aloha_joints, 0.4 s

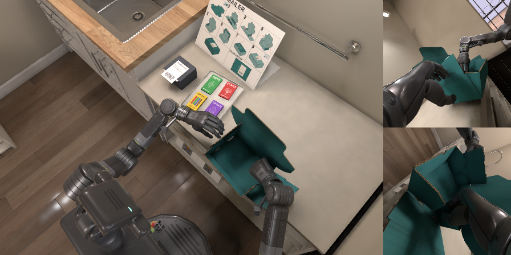R joints 47 26 -34 94 65 -70 -65, 562 -86 823, 47 6 -88, -4 100 5, 0, tips 18 39 124, 20 54 125, 4 48 124, -12 50 121, -27 55 109. L joints 28 20 2 88 102 -75 -69, 520 144 875, 26 -75 -61, -20 58 -79, 53, tips 15 -12 125, 21 -78 125, 4 -82 125, -12 -82 122, -28 -84 109. Torso joints 228. Base. Camera 177 -246 1979, 24 39 -89, 75 -66 -9
[0.483, 0.349, 0.029, 1.536, 1.786, -1.301, -1.199, 0.55, 0.015, -0.012, 0.125, 0.021, -0.078, 0.125, 0.004, -0.082, 0.125, -0.012, -0.082, 0.122, -0.028, -0.084, 0.109, 0.825, 0.454, -0.602, 1.632, 1.131, -1.228, -1.130, 0.00, 0.018, 0.039, 0.124, 0.020, 0.054, 0.125, 0.004, 0.048, 0.124, -0.012, 0.050, 0.121, -0.027, 0.055, 0.109, 0.228, 0.000, 0.000, 0.000]

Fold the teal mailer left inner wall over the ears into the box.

[0.713, 0.431, -0.205, 1.485, 1.611, -1.440, -1.036, 0.59, 0.015, -0.012, 0.125, 0.021, -0.085, 0.125, 0.004, -0.082, 0.125, -0.012, -0.082, 0.122, -0.028, -0.084, 0.109, 0.822, 0.451, -0.606, 1.628, 1.134, -1.226, -1.134, 0.00, 0.019, 0.057, 0.117, 0.020, 0.041, 0.120, 0.004, 0.045, 0.123, -0.012, 0.049, 0.121, -0.027, 0.056, 0.109, 0.228, 0.000, 0.000, -0.001]
